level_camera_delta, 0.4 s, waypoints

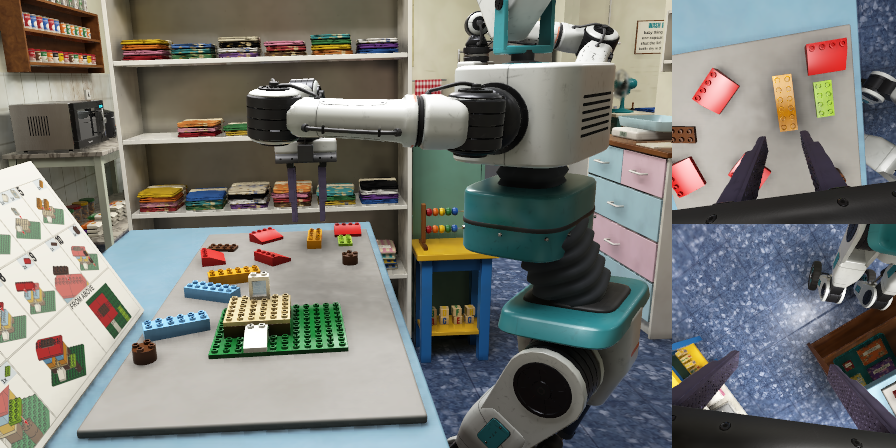R 368 141 1573, 0 100 0, -62 0 -78, 128. L -68 293 1230, 0 100 -1, 100 0 2, 48. Base. Camera 1222, -1 25 97, 100 3 0

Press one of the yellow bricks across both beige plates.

R500500500500500500500 L507525549501502500500 B500500500
